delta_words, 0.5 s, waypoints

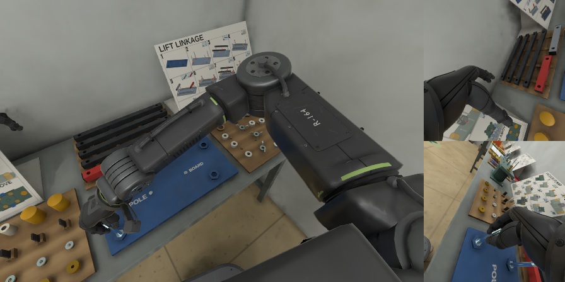R -235 456 124, -1 100 -1, -96 -2 -26, 3, tips 13 30 105, 20 45 105, 5 46 106, -9 36 48, -18 35 44. L -464 314 258, 1 100 0, 2 0 -100, 81, tips 13 11 103, 20 -89 104, 5 -89 105, -8 -34 55, -18 -33 50. Base. Head -20 50. Camera 538, 0 77 64, 100 0 0

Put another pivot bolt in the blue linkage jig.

R right 5 up 80 away 6 cw 1 tipright 1 open 16t500493500i500509500m500510500r500498502l500500501 Lt500500500r500500500l500500500
